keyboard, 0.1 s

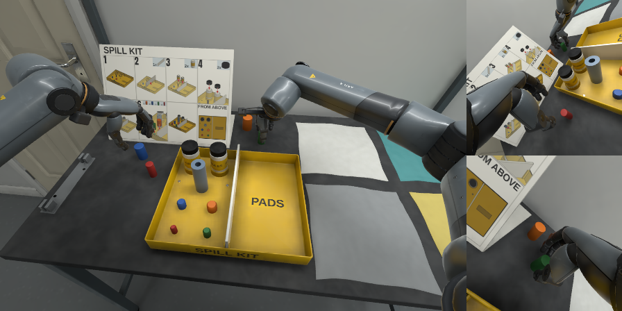R 96 478 571, 0 100 0, 2 0 100, 41, tips 17 19 124, 26 76 124, 6 76 124, -15 76 121. L -247 372 424, 0 100 0, -61 0 -79, 47, tips 17 -15 123, 26 -78 125, 6 -78 124, -15 -79 121. Base. Head -11 46. Camera 518, 0 72 70, 100 0 0

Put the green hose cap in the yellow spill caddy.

R> x7 thumb 0 5 0 index 0 -3 0 middle 0 -4 0 ring 1 -4 0
